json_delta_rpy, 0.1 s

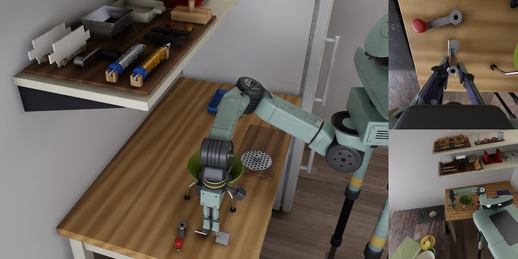R 640 255 74, 0 0 -100, -25 -97 0, 20. Base. Camera 638 1049 945, 6 -82 -57, -100 -7 0

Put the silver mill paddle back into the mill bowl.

{"arm": {"position": {"x": 0.2, "y": -0.5, "z": 14.0}, "grip": 0.00}}
